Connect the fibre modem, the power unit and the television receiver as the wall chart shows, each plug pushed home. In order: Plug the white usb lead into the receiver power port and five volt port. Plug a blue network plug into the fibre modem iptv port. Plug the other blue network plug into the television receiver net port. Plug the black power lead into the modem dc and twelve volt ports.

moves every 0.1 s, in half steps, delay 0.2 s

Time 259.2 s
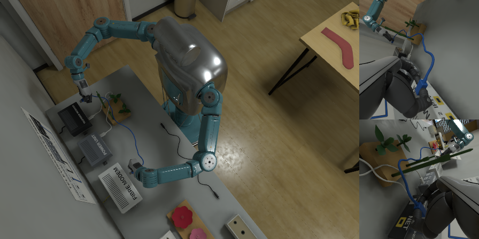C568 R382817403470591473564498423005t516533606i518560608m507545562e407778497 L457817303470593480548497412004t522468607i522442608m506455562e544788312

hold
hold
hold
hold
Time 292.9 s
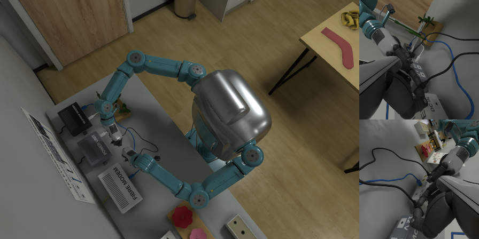C568 R430815342476595478561497421002t517534606i519556608m507545562e459761430 L449815317472594482562503422000t516465606i520444608m506455563e534789272

R498540498496500502500 L494542495508492499500
R496558496496502504500 L491560491510490497500
R496564496493502505500 L489566491512490499500
R498566496493500505500 L491568491512490499500
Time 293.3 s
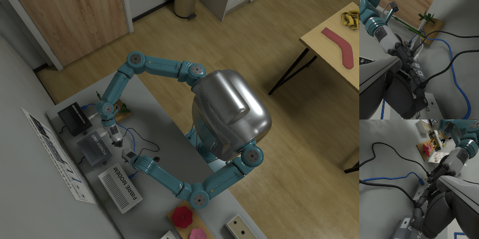C568 R429820341475594476561496421002t517534606i519556608m507545562e459763430 L448821317474595485565506424000t516465606i520444608m506455562e535792272

R496562496494500503500e500530496 L491564491510490499500t504491496i501511492
R493548491 L487548491506492499500
R489532491 L487534491
R490516495 L493516493
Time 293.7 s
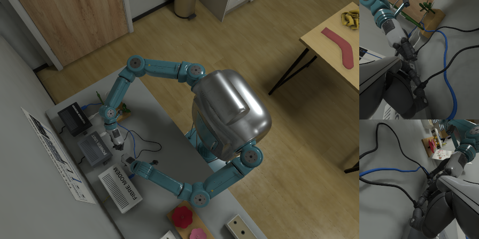C568 R429833340472592472561495421002t517534606i519556608m507545562e459771430 L446834315476597490570511430000t517465606i519445608m506455563e538799274

R496504498
hold
hold
hold
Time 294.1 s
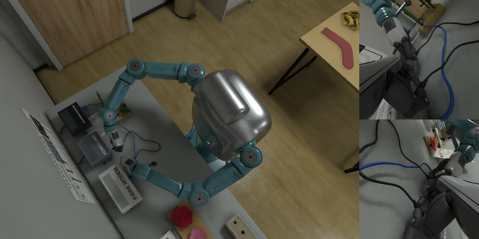C568 R427836339472592472561494421002t517534606i519556608m507545562e458773428 L445837314476597491571511430001t519466606i519445607m506455563e538801275

hold
hold
hold
hold
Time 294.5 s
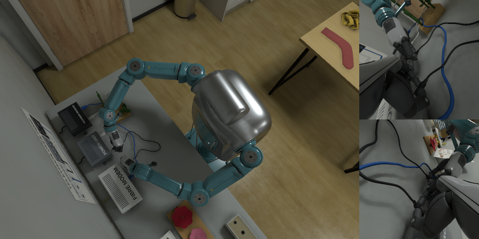C568 R427836339472592472561494421002t517534606i519556608m507545562e458773428 L445837314476597490571511430001t519466606i519445607m506455563e538801275

Lt500490495
hold
hold
hold
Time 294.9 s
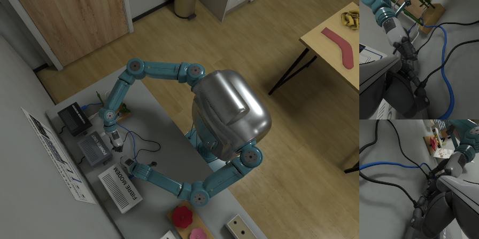C568 R427836339472592472561494421002t517534606i519556608m507545562e458773428 L445837314476597490571511430001t519466606i519445607m506455563e538801275

hold
hold
hold
hold
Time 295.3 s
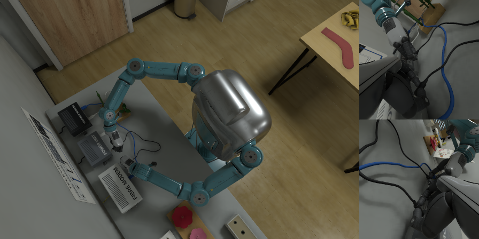C568 R427836339472592472561494421002t517534606i519556608m507545562e458773428 L445837314476597490571511430000t519465606i519445607m506455563e538801275

hold
hold
hold
L500500502498510496500
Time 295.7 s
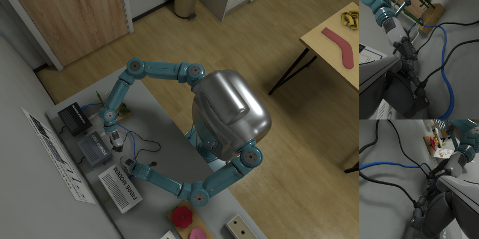C568 R427836339472592472561495421002t517534606i519556608m507545562e458773428 L445837314476597490571511430000t519465606i519445607m506455563e538801275

L498500504495518493500
L497498506493522491500
L498500504493520491500
L498498502496512496500
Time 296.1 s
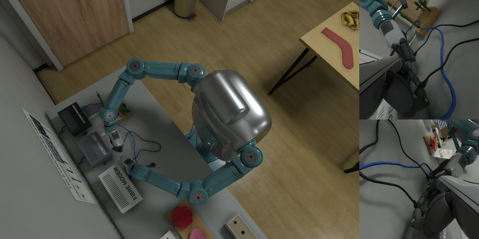C568 R427836339472592472561495421002t517534606i519556608m507545562e458773428 L444837314478597490565507425000t519465606i519445607m506455563e536799276

hold
hold
R498500498498500502500 L498502496500506500500
R494500497 L499502494498510500500
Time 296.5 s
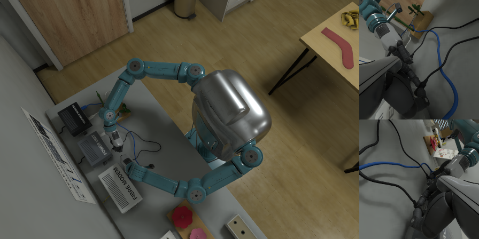C568 R427836339472592472561495421002t517534606i519556608m507545562e458773428 L444837315480597489560503420000t519466606i519445607m506455563e533796278

R492500495 L495502493498508498500t499490495i502510494
R492500495 L493500493500504498500
R494500495500498500500 L493500493500504500500
R494500495500496500500 L493500491500506502500t500489494i502511492
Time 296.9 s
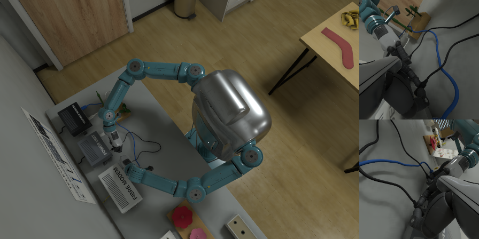C568 R426836338471591471561494421002t517534606i519556608m507545562e458774427 L443837314480598490555502417001t518466606i519445607m506455563e532795279

R494500497 L493500493t500486493i502513491
Rt500511494i503488491 L494500495500502500500t501484491i503516489
Rt500514493i503486490 Lt501482489i504517487
Rt501516491i504484488 Lt501479487i504519485
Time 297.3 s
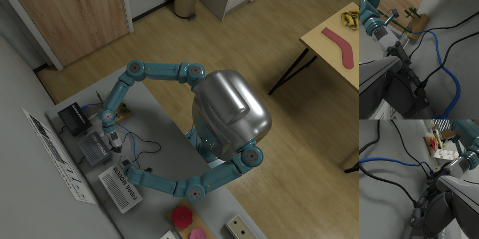C568 R425836338472592471562494422002t518534606i519556608m507545562e458774426 L443837313480597491553503415001t519466606i519445607m506455563e531795280

Rt501519489i504482486 Lt502477486i505521484
R496498498500500502500t502521488i505480485
R492500495500496502500t502523486i505479483 L493500491500502500500
R489500493502492500500 L491500489500504500500t501478485i505521483
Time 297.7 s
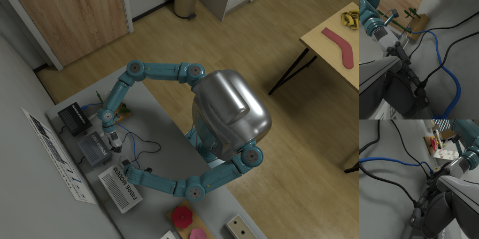C568 R425836338472592471562494422002t518534606i519556608m507545562e458774426 L443837313480598491552503415000t519465606i519445607m506455563e531794280

R485498493502490500500 L487498487500504500500
R481498490502490502500 L487498485500504500500
R479498490502490502500 L485498483500506500500
R479498488502490502500 L485500483500506500500
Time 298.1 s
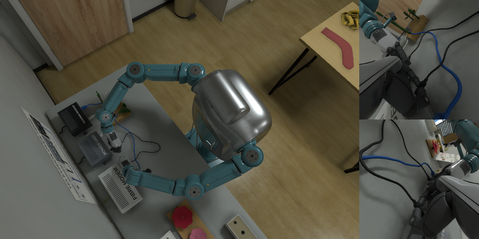C568 R425836337474592471567496426001t518534607i519556608m507545562e458775423 L442837313480598492550503413000t520465606i519445607m506455563e530793281

Rt502523484i504479484 L485500483
Lt500478485i505520485
R488498495
L493500487500498502500
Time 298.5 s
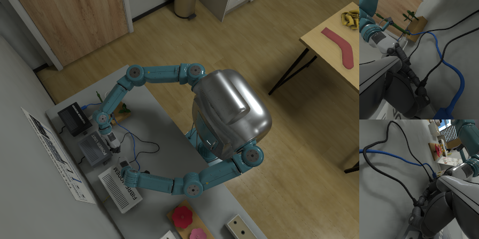C568 R423837336475592470572497430000t520536606i519556608m507545562e458776419 L441837312480598493546503411000t521465606i519445607m506455562e529792284

hold
hold
R496498500504500500500 L497500494498500500500
R502500502508498499500 L502500500496500500500
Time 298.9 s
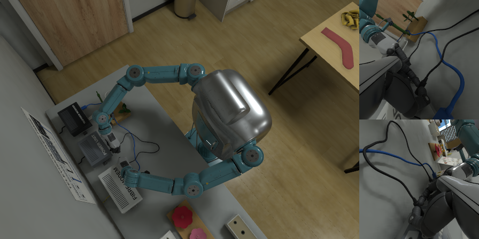C568 R423836336475592470572497430000t521536606i519556608m507545562e458776418 L441837312480598493546503411000t521464606i519445607m506455562e529792283

R502500502
R502500502 L502502500500500500500
Rt500518488i504482487 Lt500480486i505519486
Lt500478484i505521484
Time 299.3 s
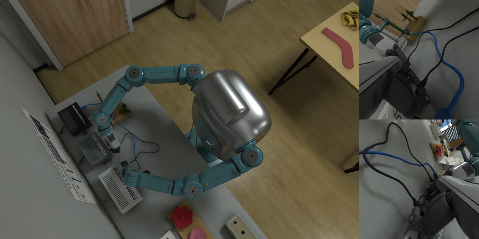C568 R423836336475593473572499431000t520536606i519556608m507545562e458775418 L441837312479597491546502411000t521465606i519445608m506455563e529792283

Rt500517489i504483488 L502500500t500479486i505520486
Rt499513492i503486491 Lt499483489i504517489
Rt500515490i504484489 Lt499486491i503514490
R498498500t500518488i504481486 L498500498498496500500t499490494i502511493m500499499
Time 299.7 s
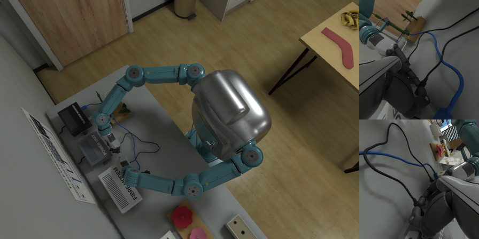C568 R423837336476593473572499431000t520536606i518556608m507545562e458775418 L441837312479597492546502411000t521465606i519445608m506455563e529792283

R494498497502504500500t501521486i505480484 L495500493498490500500i502510493
R490496497504506498500t501520486 L495498492500490502500t499489493i501511493
R490496497502504500500 L495500493500494502500t499485492i498513492m500501501
Rt501521485i505479483 Lt500483490i501515490
